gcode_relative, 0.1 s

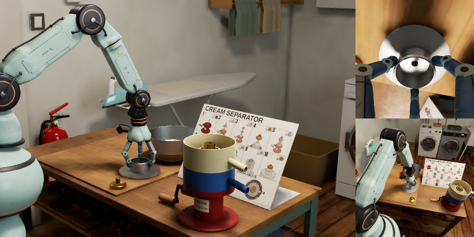R 476 -114 55, 1 0 -100, 97 -23 1, 71, tips 0 -43 147, 37 21 146, -38 22 146. Base. Camera -715 -1511 721, 68 68 -26, 71 -71 0

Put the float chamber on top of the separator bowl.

G91 G1 X-0.3 Y-3.6 Z7.7 A0.0 B0.0 C0.0 S55.6
